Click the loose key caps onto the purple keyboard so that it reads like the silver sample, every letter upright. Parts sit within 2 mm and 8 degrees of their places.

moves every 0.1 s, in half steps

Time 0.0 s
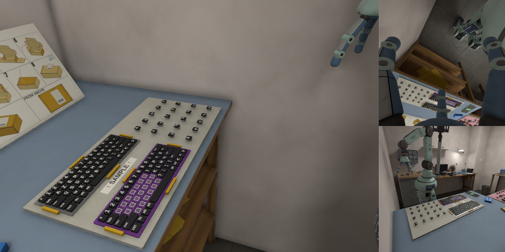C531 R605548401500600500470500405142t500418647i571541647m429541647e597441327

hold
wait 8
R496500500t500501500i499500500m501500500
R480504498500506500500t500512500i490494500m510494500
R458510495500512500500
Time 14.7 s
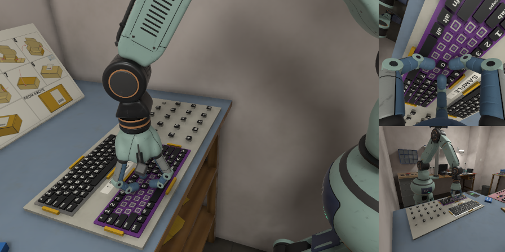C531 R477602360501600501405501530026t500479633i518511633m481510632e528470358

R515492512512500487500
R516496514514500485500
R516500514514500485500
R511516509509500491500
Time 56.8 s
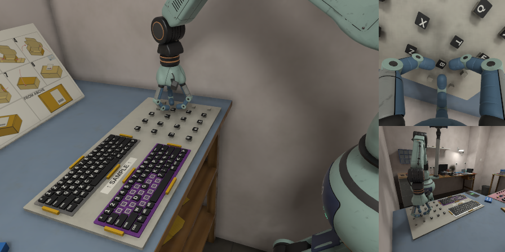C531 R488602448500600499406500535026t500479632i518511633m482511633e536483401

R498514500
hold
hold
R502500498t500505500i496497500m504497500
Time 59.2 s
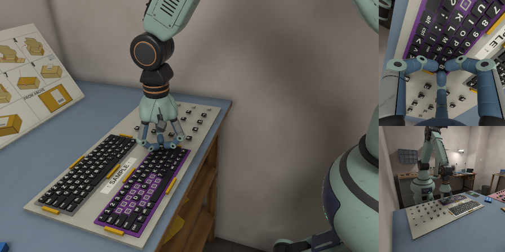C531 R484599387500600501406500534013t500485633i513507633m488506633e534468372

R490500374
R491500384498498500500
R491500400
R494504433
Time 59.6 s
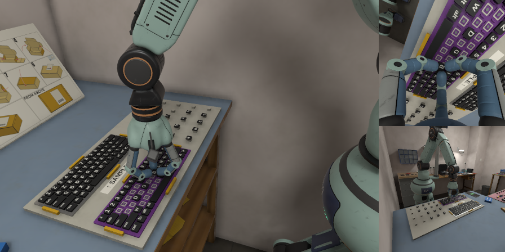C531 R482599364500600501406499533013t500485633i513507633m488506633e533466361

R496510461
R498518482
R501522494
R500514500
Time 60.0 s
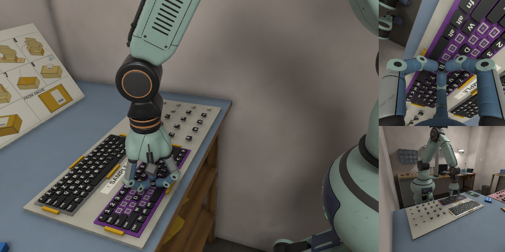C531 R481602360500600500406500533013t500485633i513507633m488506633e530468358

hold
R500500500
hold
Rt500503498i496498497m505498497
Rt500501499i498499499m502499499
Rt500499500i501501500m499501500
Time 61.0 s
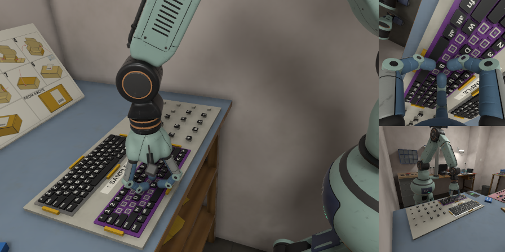C531 R481603360500600500406500533023t500479632i517509633m484509633e530468358

hold
hold
Rm500501500
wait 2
R500496500
R502492502500500498500
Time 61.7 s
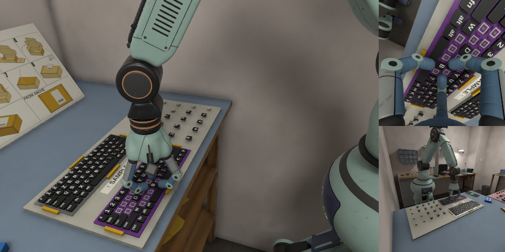C531 R481603360500600500406500533026t500479632i518510633m482511633e530468358

R509490507505500493500
R515490512512500487500
R516494514514500485500
R516500514514500485500
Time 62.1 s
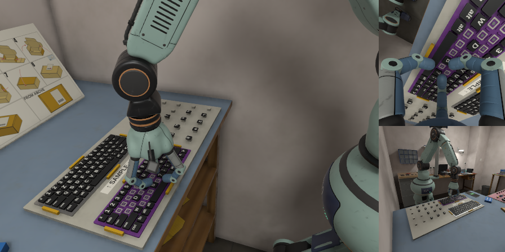C531 R484601362507600506406505533026t500479632i518510633m482511633e530468358

R511516507509500491500
R506528503
R502522500500500498500
hold
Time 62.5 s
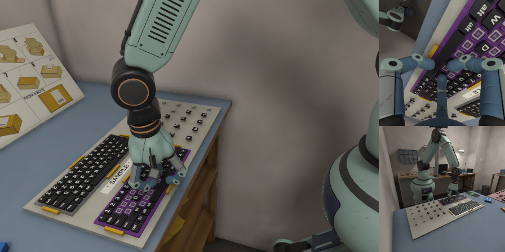C531 R485603363511599510406507533025t500479632i517509629m482511632e528470357

Ri502502504
Ri502502505
R504508502i503503506
R504492502t500501501i503503507
R504476504i504503507
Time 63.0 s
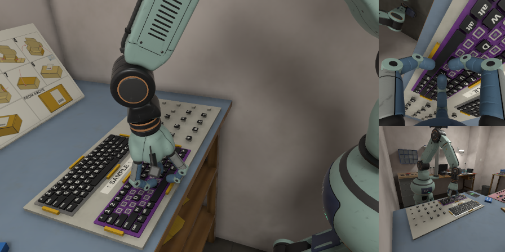C531 R486602363512599510406508533026t500479633i518510632m482511633e529470357

R506470521498500504500
R509474543493500509500i500500499
R515486582491502511500t500499499i498499497
R521494615491502509500
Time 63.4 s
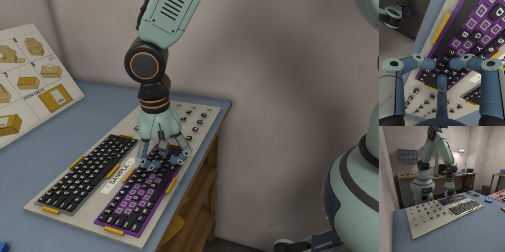C531 R488598376506600505406504534027t500479633i519511634m482511633e534465363

R525498632491500509500i499499498
R528500638493500509500
R528500638497502506500
R528500640500502502500
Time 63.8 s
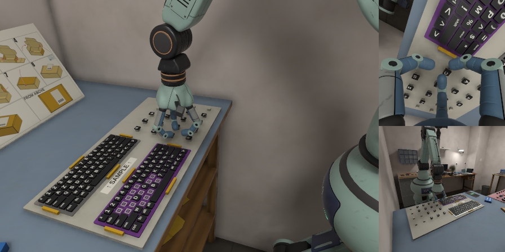C531 R493597402500600500406500534027t500479632i518511633m482511633e539465378

R526500640
R526500636
R524500624
R520502603
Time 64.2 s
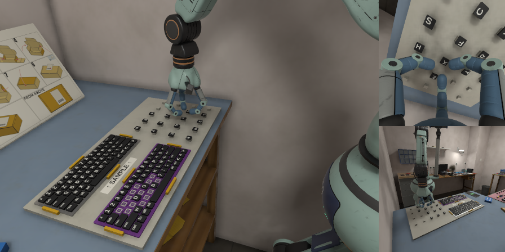C531 R500597434500600499406500534027t500479632i518511632m482511633e541470392

R514512574
R509520545
R504524519502502500500
R501524506
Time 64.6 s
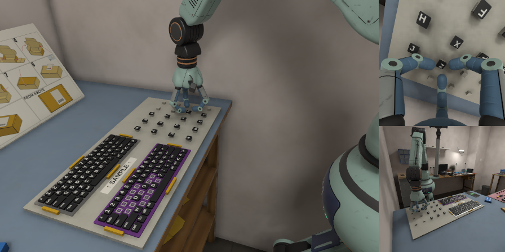C531 R501602443500600499406500535027t500479632i518511632m482511633e541475398

R498514500
R498504498
hold
hold
Rt500505500i496498500m504497500
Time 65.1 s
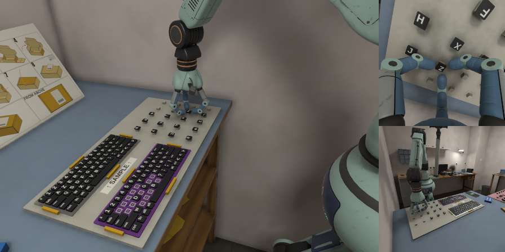C531 R501603443500600500406500535027t500479632i518511632m482511633e541476399

hold
R500500502i496497500m504497500
Rt500504500i496497500m505498500
Ri496497500m505498500
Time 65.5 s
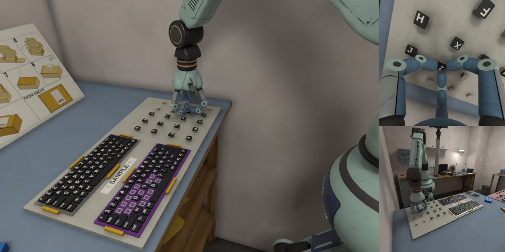C531 R501603443500600500406500535016t500484632i514508633m486508633e541476399

Rt500504500i496498500m505498500
Rt500499500i499500499m501499499
Rt500501498i496498497m504498497
Rt500502498i495497496m505497496
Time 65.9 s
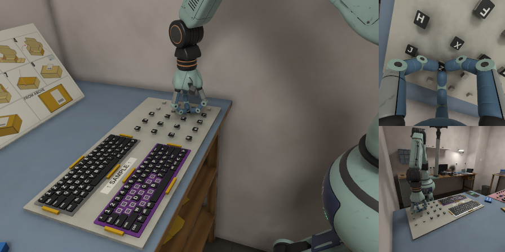C531 R501603443500600500406500535013t500485632i513507633m488507633e541476399

Ri496498497m504498497
hold
hold
hold
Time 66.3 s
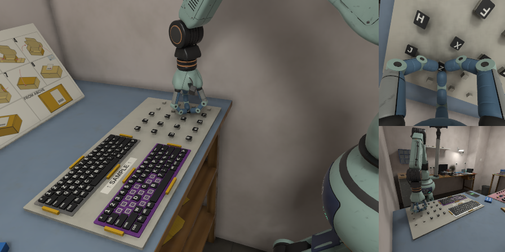C531 R501603443500600500406500535013t500485632i513507633m488507633e541476399

hold
hold
R500490500
R500480496500498500500
R494480483500492500500
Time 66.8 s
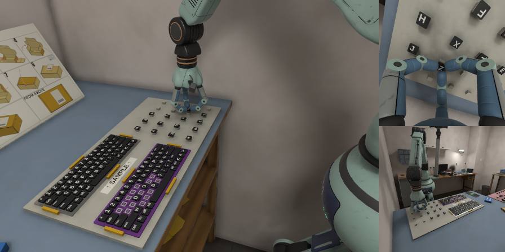C531 R501600442500600500406500534013t500485632i513507633m488507633e541475398

R486488462500482500500
R476496429500466500500
R465498401500454500500
R459500385500446500500
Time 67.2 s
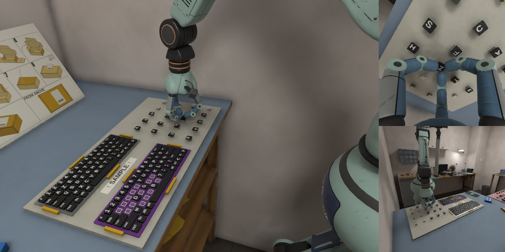C531 R495599425500600500400500507013t500485632i513507633m488507633e540471390

R458500378500442500500
R456500376500442500500
R456500378498442500500
R458500376498442500500
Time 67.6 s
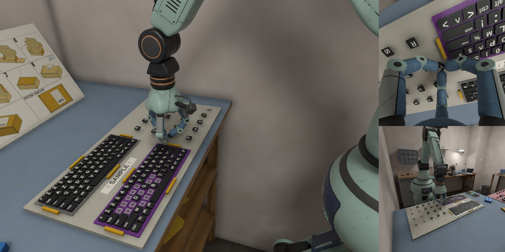C531 R486599399500600500407500463013t500485632i513507633m488507633e535468378

R460500379500442500500t500503498
R458500380498442500500i495497497m505497497
R458500380498444500500t500504498m506497496
R458500380498444500500i494497496
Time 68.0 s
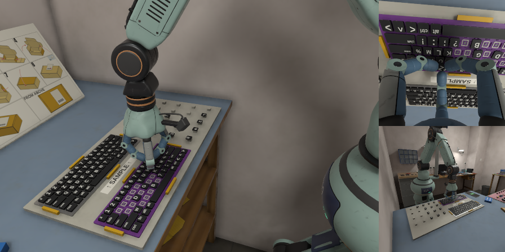C531 R476599372500600501431501427013t500485632i513507633m488507633e531469365

R458500378498442500500
R462500391498450500500
R468500408500458502500t500504497
R477502437500470502500
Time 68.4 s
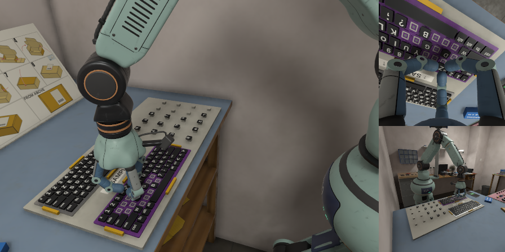C531 R469599350500600501461501408013t500485632i513507633m488507633e527471354

R487506460498480500500t500503498i495497497m505497497
R494516481498490500500i496497497m505498497
R496520496m504498497
R500514502
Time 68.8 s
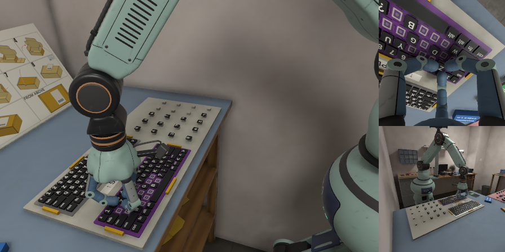C531 R467602347500600500467500405013t500485632i513507633m488507633e524474351

hold
hold
hold
R498502500
R498504500
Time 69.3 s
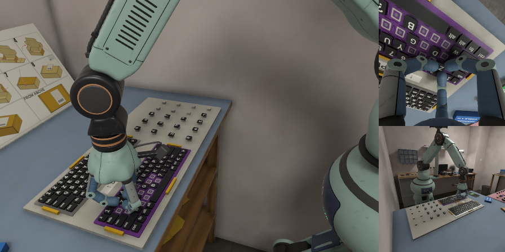C531 R467603347500600500467500406013t500485632i513507633m488507633e524474352

hold
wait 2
Rt500501499i498499499m502499499
Rt500499500i499500500m501500500
Rt500498500i502501500m498501500
